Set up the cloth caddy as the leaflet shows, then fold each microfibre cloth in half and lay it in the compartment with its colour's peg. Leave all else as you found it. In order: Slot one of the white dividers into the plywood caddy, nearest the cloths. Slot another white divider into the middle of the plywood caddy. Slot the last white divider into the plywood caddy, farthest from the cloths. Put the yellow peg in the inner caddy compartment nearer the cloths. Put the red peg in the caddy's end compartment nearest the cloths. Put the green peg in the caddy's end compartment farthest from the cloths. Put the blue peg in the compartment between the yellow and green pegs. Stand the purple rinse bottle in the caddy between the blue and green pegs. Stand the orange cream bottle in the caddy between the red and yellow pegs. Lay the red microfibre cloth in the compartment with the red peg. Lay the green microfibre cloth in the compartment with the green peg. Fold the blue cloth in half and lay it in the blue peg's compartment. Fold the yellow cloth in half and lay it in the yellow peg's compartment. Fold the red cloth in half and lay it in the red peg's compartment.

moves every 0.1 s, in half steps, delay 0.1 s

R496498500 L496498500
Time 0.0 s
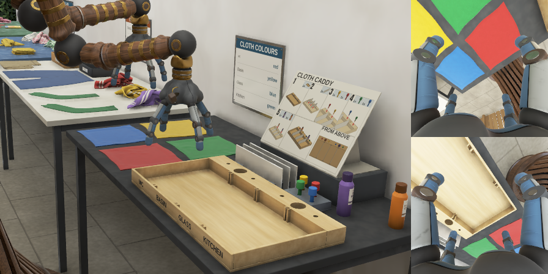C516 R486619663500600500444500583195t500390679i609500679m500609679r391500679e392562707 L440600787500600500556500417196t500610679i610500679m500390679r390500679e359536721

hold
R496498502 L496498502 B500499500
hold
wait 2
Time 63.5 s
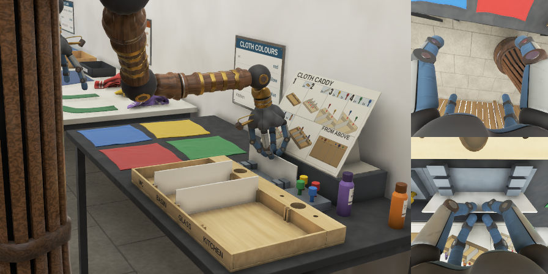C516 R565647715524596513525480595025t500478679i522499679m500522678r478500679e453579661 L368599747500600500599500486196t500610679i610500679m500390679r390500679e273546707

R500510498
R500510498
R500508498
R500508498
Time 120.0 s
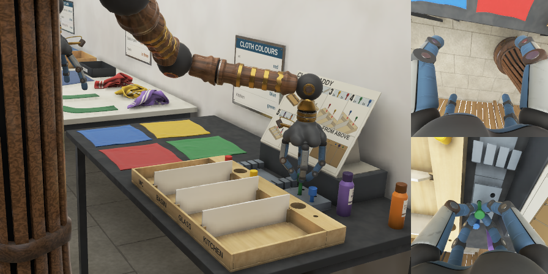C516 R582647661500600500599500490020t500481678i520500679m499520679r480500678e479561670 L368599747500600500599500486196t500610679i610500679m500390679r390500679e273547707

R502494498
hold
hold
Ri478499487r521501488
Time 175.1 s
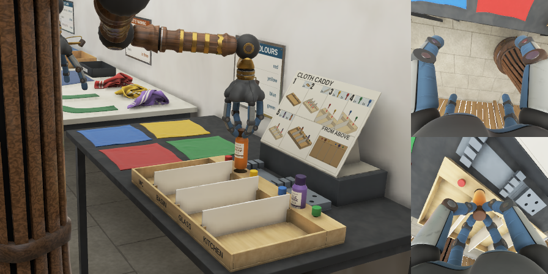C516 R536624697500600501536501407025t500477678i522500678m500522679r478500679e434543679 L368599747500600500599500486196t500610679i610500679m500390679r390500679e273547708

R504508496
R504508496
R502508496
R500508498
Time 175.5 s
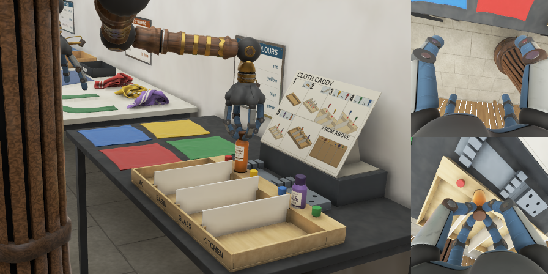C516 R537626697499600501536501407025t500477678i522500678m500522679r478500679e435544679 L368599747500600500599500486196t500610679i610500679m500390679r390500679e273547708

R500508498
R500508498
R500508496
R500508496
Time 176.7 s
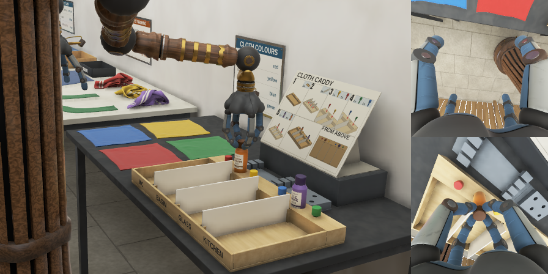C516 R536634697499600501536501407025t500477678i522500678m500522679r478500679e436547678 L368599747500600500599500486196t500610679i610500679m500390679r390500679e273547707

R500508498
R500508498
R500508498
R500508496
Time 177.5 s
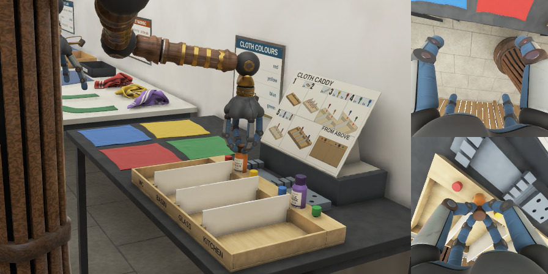C516 R536637697499600501536501407025t500477678i522500678m500522678r478500678e436549677 L368599747500600500599500486196t500610679i610500679m500390679r390500679e273547707

hold
hold
hold
hold
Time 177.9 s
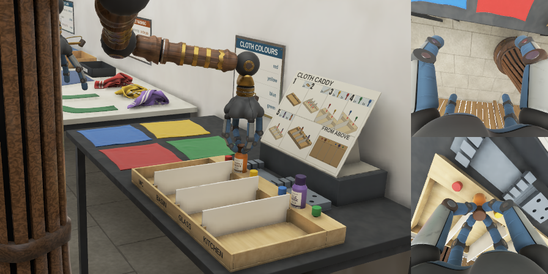C516 R536637697499600501536501407025t500477678i522500678m500522678r478500678e436549677 L368599747500600500599500486196t500610679i610500679m500390679r390500679e273547708

hold
R502500498t500512494i481501490m500481490r520501489
Rt500504498i493500497m500493497r507501497
R502500496t500499500i501500500m500501500r499500500
Rt500499500i501500500m500501500r499500500
Rt500498500i502500500m500502500r499500500
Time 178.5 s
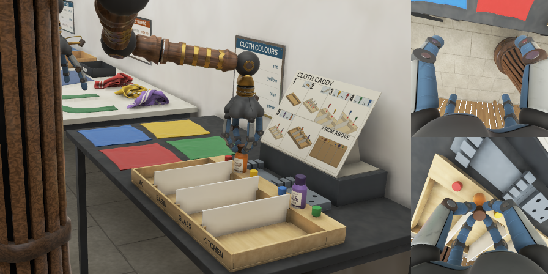C516 R536637697499600501536501407027t500476678i523500679m500523679r477500679e436549677 L368599747500600500599500486196t500610679i610500679m500390679r390500679e273547708

Rt500498499i502500499m500502499r498500499
Rt500494500i506500500m500507500r493500500
Rt500488500i512500500m500513500r486500499
Rt500484501i516500501m500517500r483500500
Rt500482500i519500500m500519500r481500500
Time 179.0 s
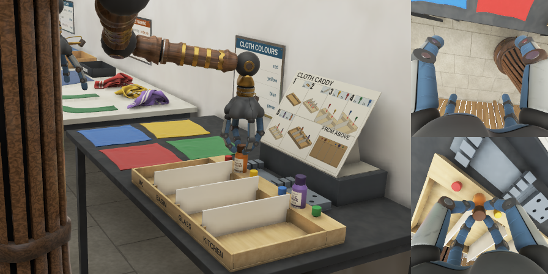C516 R536638697499600501536501407041t500469678i530500678m500530679r470500679e436549677 L368599747500600500599500486196t500610679i610500679m500390679r390500679e273547708

Rt500487501i515500501m500515501r486500501
hold
Rm500504500r496500500
Rt500499500
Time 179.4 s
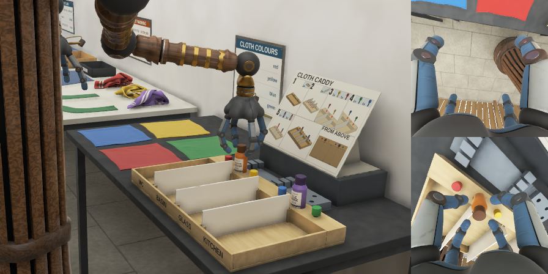C516 R536637697499600501536501407077t500451679i548500679m500548679r452500679e436549677 L368599747500600500599500486196t500610679i610500679m500390679r390500679e273547708

hold
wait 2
R500492498
R502486498
R502476498
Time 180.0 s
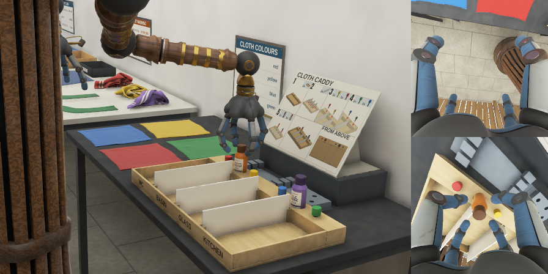C516 R536637697499600501536501407079t500451679i549500679m500549679r450500679e436549677 L368599747500600500599500486196t500610679i610500679m500390679r390500679e273547708

R500466496
R500462496
R500462496
R502464498
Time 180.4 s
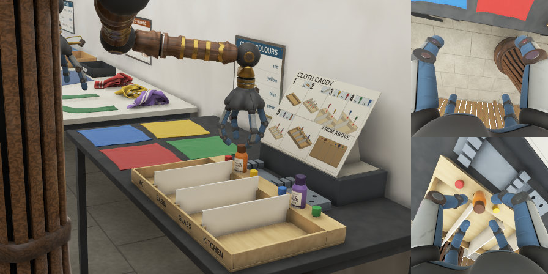C516 R536629697499600501536501407079t500451679i549500679m500549679r450500679e435546678 L368599747500600500599500486196t500610679i610500679m500390679r390500679e273547708

R502466498
R502474498
R500482498
hold
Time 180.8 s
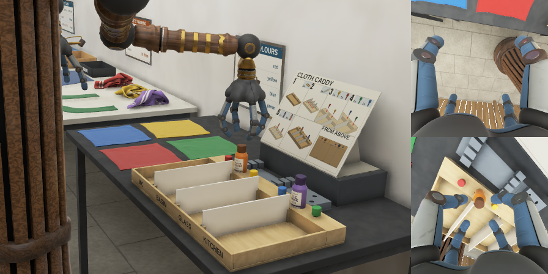C516 R536623697499600501536501407079t500451679i549500679m500549679r450500679e435543679 L368599747500600500599500486196t500610679i610500679m500390679r390500679e273547708

hold
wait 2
R502500496
R504500496
hold
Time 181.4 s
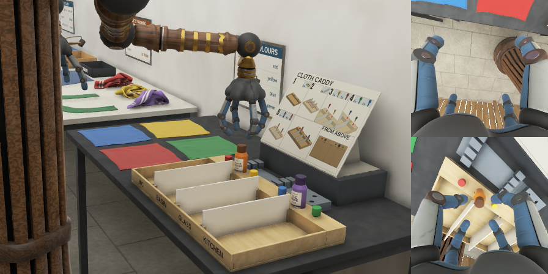C516 R536622697499600501536501407079t500451679i549500679m500549679r450500679e435543679 L368599747500600500599500486196t500610679i610500679m500390679r390500679e273547708

R502500496
hold
hold
R498498496500496500500 L504498496500504500500t500497500i497500500m500503500r503500500
R495498494500492500500e496496500 L509500493500508500500t500492500i491500500m500509500r509500500
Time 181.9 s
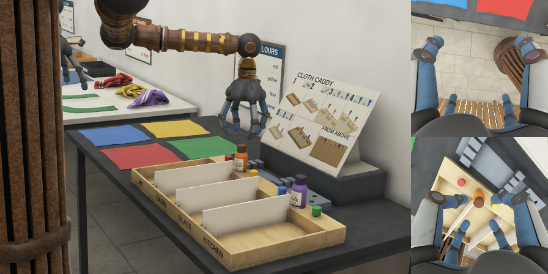C516 R537623697499600501536501407079t500451679i549500679m500549679r450500679e435543679 L368599747500600500599500486196t500610679i610500679m500390679r390500679e273547708

R491498491502484500500 L515504488502516500500t500488500i488500500m500512500r512500500
R487496489502476500500 L523506486502524498500t500489500i489500500m500511500r511500500
R483496486502470500500 L528506481502528498500t500492500i489500500m500511500r511500500
R482494484504466498500 L532508481504532498500t500495500i489500500m500511500r511500500
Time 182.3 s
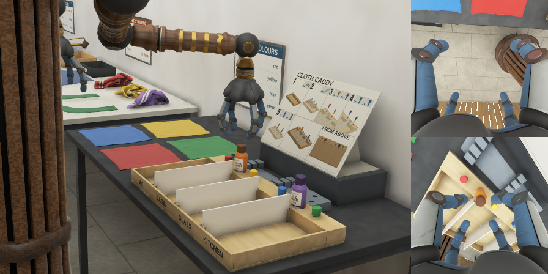C516 R535622696499600501545501411079t500451679i549500679m500549679r450500679e433544679 L370600745500600500597500476180t500600679i599500679m500401679r401500679e274547709

R482494484504464498500 L532510481504534498500t500495500i489500500m500511500r511500500
R481494486502464500500 L532508481502534498500t500494500i489500500m500511500r511500500e514496519
R481496486502464500500 L532508481502534498500t500493500i489500500m500511500r511500500e514494519
R481496486504464500500 L532508481502534498500t500492500i489500500m500511500r511500500e514498517
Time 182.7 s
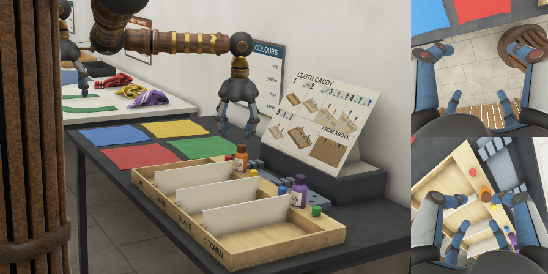C516 R530621693500600503569502428079t500451679i549500679m500549679r450500679e427547676 L378603741502600502587499450156t500591679i585500679m500415679r415500679e277547712

R482494484504464500500 L532508479502532496500t500492500i488500500m500512500r512500500e515500515
R482494484502464498500 L532508481502532496500t500491500i488500500m500512500r512500500
R480496484502464498500 L530510481504534498500t500491500i488500500m500512500r512500500
R480496484504466500500e485512489 L530510481504534498500t500491500i488500500m500512500r512500500
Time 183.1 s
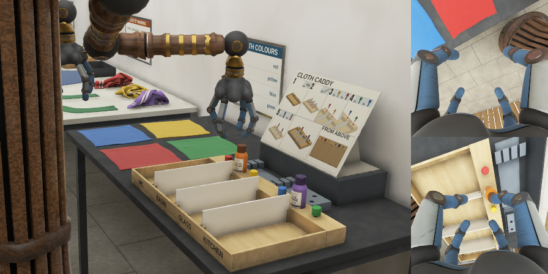C516 R527620691500600506585503448079t500451679i549500679m500549679r450500679e423551673 L384605738505600502573498432136t500582679i573500679m500427679r427500679e280546716

R480496484502466500500e487508491 L532508481502534498500t500491500i488500500m500512500r512500500
R482496484502464500500 L532508481502534498500t500490500i488500500m500512500r512500500
R483496486504464500500 L532510481502532498500t500488500i488500500m500512500r512500500
R483494486504464500500 L532510481502532496500t500488500i494500500m500506500r506500500
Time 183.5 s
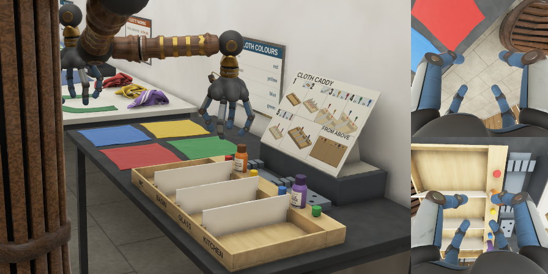C516 R521619687500600508597502477079t500451679i549500679m500549679r450500679e419554670 L392607734507600503549499413108t500569679i558500679m500442679r442500679e285546720

R481496486502464500500 L532508481502534496500t500488500i495500500m500505500r505500500
R481496486502466498500 L532508481502534498500i499500500m500501500r501500500e522492522
R481496488504466500500e487506491 L532508481504534498500t500493498i487500497m500513497r513500497e522490522
R483498488504464500500e486482505 L530508481504534498500t500497500i499500500m500501500r501500500
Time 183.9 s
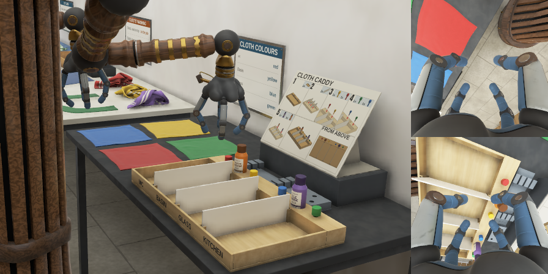C516 R517619685499599510600501505079t500451679i549500679m500549679r450500679e416559666 L400610730509600502525499403086t500555679i550500679m500450679r450500679e289545724

R481498488502464500500e486484503 L530510481502534498500t500496499i495500499m500505499r505500499
R481498490502464498500e486484501 L532510483502532498500t500498501i505500501m500495501r495500501
R483498490502464498500e486478505 L532508481502532498500
R483500490502466500500e490492499 L532508481502534498500
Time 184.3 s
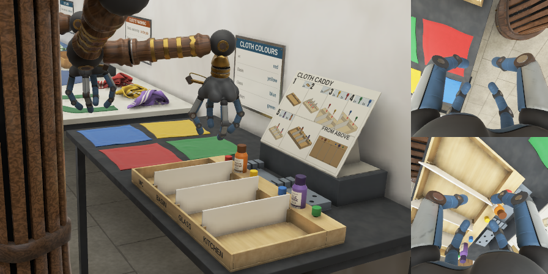C516 R513618683497599511596500529079t500451679i549500679m500549679r450500679e412556666 L406612727511599501501501400077t500551678i546500678m500454678r454500678e295544729

R481500490504466500500e489500495 L532508481502534496500
R479500492504464500500e484482502 L532510481502534496500i501500500m500499500r499500500
R475500492502464500500e484486500 L530510481504534498500
R473500493502464498500e481500490 L532508483504532498500
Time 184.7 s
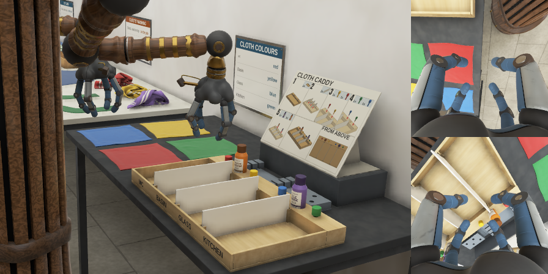C516 R508618682494599513582497557079t500451679i549500679m500549679r450500679e409554666 L414615723513599499472503404080t500550679i549500679m500451679r451500679e301544733

R473504491502464498500e480488496 L532508481502532498500
R473504493502466500500e484482500 L532508481502534498500
R474504497504466500500e483502490 L532510481502534498500
R474504497504464500500e482512484 L530510481502534498500
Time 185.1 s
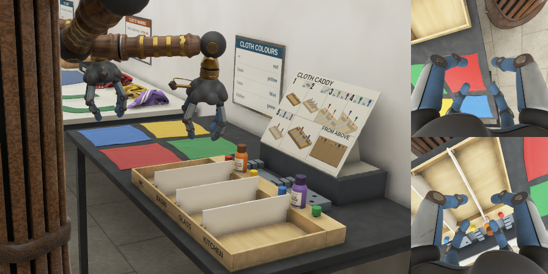C516 R502619680492599512563495578079t500451679i549500679m500549679r450500679e404552665 L421617719514599497448505415080t500550679i549500679m500451679r451500679e309543737

R474506497502464498500e481488494 L532508481502534496500
R472506499502464498500e482480498 L532508483504532496500
R472508499504464500500e483500490 L530510483504532498500
R474508499504464500500 L532510481502534498500
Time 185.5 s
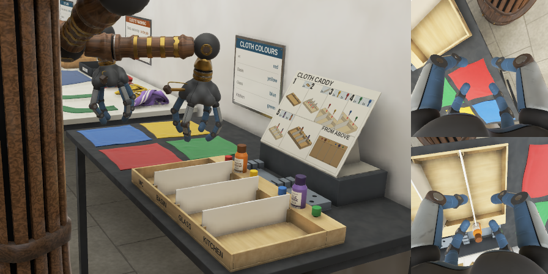C516 R496621681490599512538493592079t500451679i549500679m500549679r450500679e399551662 L428620716515599495428508431080t500550679i549500679m500451679r451500679e316542741

R474508501502466500500e485510485 L534508481502534498500
R474506501502466498500e484482498 L532508481502534498500
R474506501504464498500e483484496 L530510481502534498500
R474508499504464500500 L530508481502532498500
